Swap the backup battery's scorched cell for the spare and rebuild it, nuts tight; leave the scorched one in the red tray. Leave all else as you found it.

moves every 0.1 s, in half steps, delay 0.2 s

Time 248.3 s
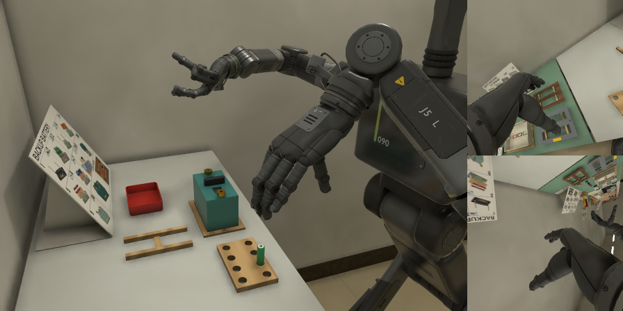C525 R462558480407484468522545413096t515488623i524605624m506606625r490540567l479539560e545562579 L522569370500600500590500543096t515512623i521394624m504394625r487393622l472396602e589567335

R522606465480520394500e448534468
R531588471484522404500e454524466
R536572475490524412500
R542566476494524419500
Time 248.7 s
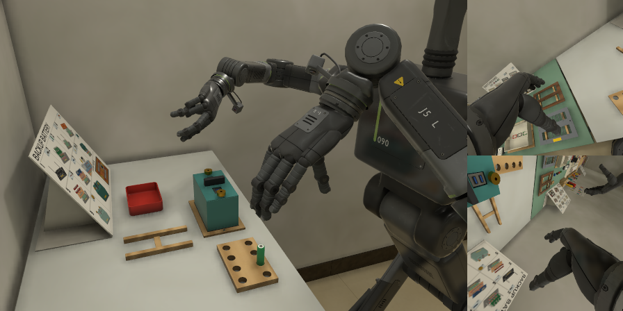C525 R465584473417551478530507405096t515488623i524605624m506606625r490540567l479539560e534570572 L521569370500600500590500543096t515512623i521394624m504394625r487393622l472396602e589567335

R543552477497522426500
R545542481500522434500
R545534484504520439500
R541528486507520447500
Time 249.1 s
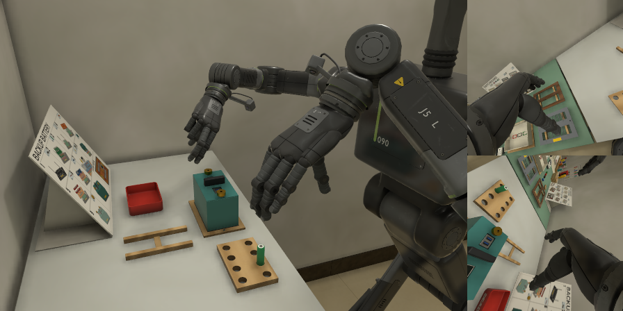C525 R475598469452587487514493401096t515488623i524605624m506606625r490540567l479539560e527574565 L521569370500600500590500543096t515512623i521394624m504394625r487393622l472396602e589567335

R538520488507518454500
R536514489507516461500
R532510490506512467500
R527508493506510474500
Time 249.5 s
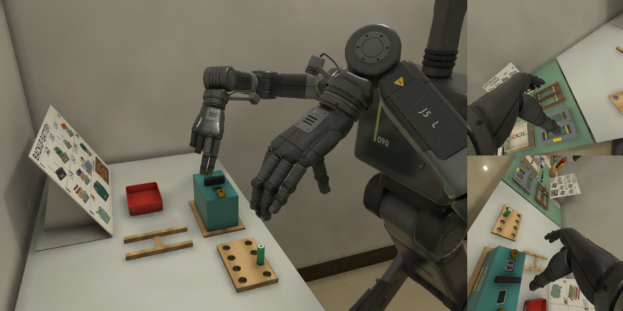C525 R484603467483598495499495400096t515488623i524605624m506606625r490540567l479539560e522577560 L521569370500600500590500543096t515512623i521394624m504394625r487393622l472396602e589567335

R521504495505508479500
R515500497504506485500
R509500499
hold
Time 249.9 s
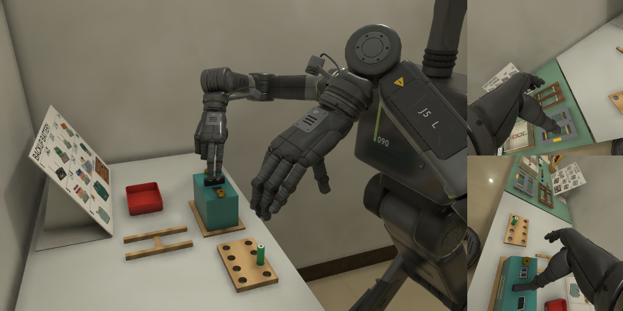C525 R488605466499600500492499400096t515488623i524605624m506606625r490540567l479539560e520577558 L521569370500600500590500543096t515512623i521394624m504394625r487393622l472396602e589567335

hold
R504496499500500500500
hold
hold
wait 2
